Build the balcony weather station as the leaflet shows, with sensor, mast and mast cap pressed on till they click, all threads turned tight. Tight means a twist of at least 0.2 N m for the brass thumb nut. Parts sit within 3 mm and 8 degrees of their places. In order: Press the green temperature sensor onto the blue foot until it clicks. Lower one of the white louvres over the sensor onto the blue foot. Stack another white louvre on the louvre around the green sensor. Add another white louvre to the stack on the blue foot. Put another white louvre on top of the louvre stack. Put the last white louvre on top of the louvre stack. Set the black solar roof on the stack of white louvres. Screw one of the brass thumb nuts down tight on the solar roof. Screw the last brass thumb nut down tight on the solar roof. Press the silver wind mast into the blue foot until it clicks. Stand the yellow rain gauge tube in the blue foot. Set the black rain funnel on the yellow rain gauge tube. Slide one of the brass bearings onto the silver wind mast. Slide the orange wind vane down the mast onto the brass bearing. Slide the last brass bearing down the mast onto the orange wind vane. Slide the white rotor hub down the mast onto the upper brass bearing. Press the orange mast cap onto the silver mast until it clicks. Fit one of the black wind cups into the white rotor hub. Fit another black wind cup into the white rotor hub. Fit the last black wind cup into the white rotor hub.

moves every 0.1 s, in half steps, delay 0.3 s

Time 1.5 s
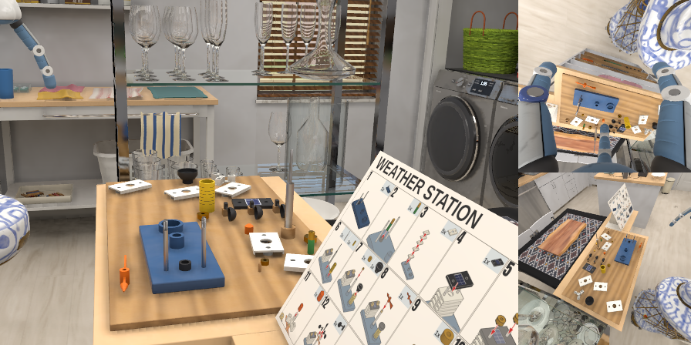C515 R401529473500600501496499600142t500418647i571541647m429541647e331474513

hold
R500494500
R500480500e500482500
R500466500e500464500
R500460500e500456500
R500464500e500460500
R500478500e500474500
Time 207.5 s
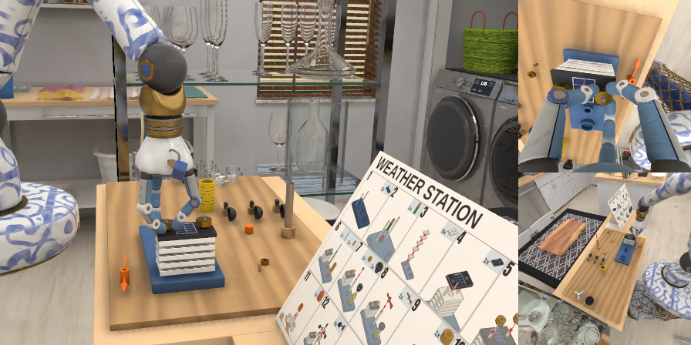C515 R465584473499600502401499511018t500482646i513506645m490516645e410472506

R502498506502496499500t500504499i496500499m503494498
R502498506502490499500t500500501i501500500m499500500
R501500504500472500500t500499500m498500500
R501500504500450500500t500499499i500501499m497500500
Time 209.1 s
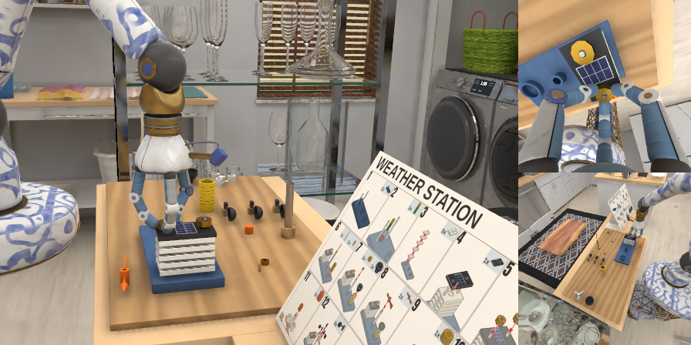C515 R465584474499600501440500420020t500481645i516509645m485508646e408471503

R502498499500580500500i480495490m514489491
R501500497500550500500i478497490m512486491
R500500500500518500500t500507497i484503495m506487495
Rt500508496i483504494m507484493
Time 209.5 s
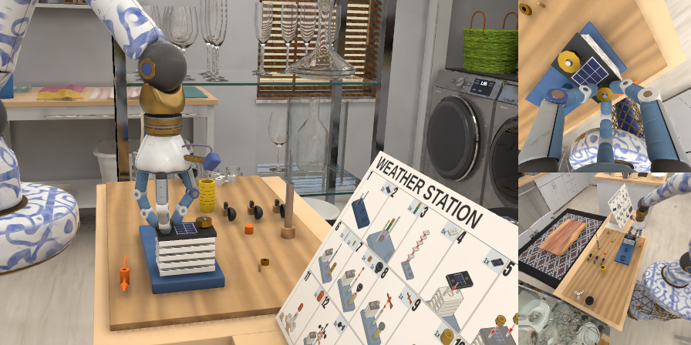C515 R465584474499600502413500451021t500480645i519505646m489511645e408471504

Rt500510495i480504492m509482491
R500498500500508500500t500511495i478503491m511481490
R498498501498546501500i478504491m511480490
R498498501498580501500i478505491m510479489
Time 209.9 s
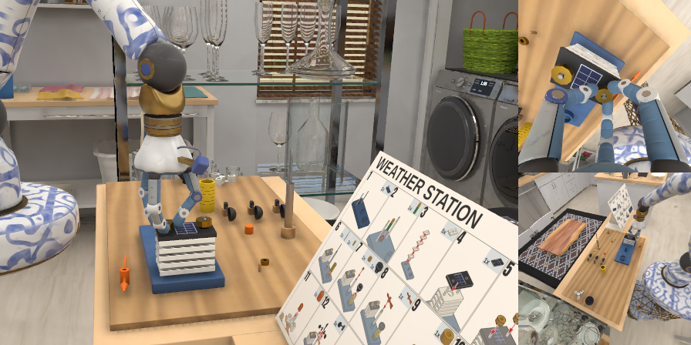C515 R465584474499600502404500471020t500481645i518503645m488512646e409471505

R499498503500562500500m509478490
Rm507477490
Ri482499492m505477491
Rt501514494
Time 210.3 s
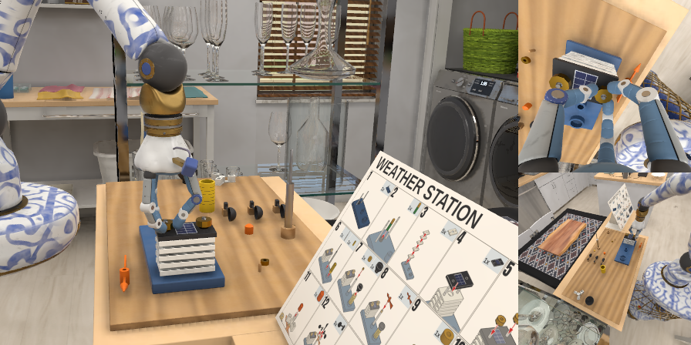C515 R465584474499600501400499501019t500480645i515507645m490513645e410472507

Rt500511495i487499494m507484493
Rt500504498i495500498m502495498
Rt500499500i500501500m499500500
Rt500498500i501501500m498500500
R500500500t500498500i501501500m497499500
Rt500498500i501501500m497499500
Rt500498500
